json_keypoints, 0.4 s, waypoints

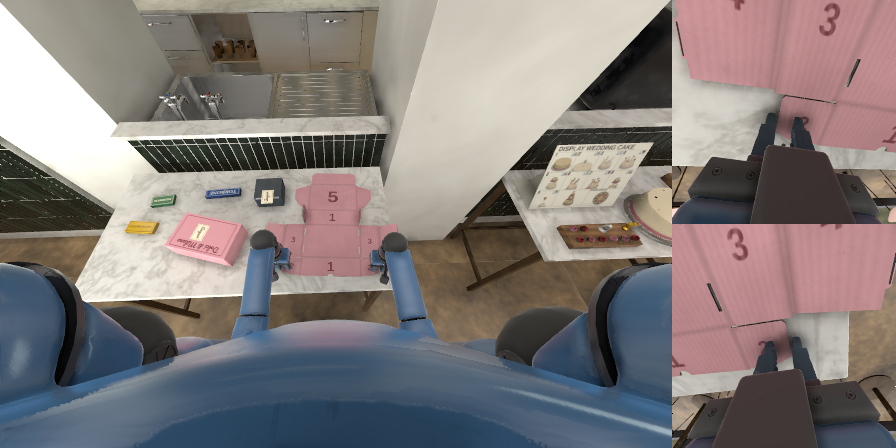R 385 -164 14, 0 8 -100, -2 -100 -8, 25. L 392 206 14, -1 -8 -100, -2 -100 8, 25. Base. Head 0 60. Camera 97 0 866, 50 0 -87, 0 -100 0
{"right": {"points": [385.0, -173.0, 133.5, 385.4, -141.2, 15.6, 384.6, -185.9, 12.1]}, "left": {"points": [392.6, 216.1, 133.4, 391.5, 183.7, 15.7, 392.3, 228.6, 11.9]}, "base": [0.0, 0.0, 0.000], "head": [0.001, 1.052]}

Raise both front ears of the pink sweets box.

{"right": {"points": [384.1, -162.7, 135.4, 385.2, -131.5, 17.4, 384.4, -176.4, 14.1]}, "left": {"points": [392.0, 205.3, 134.9, 391.5, 173.9, 16.9, 392.2, 218.8, 13.5]}, "base": [0.1, -0.2, 0.000], "head": [-0.002, 1.051]}
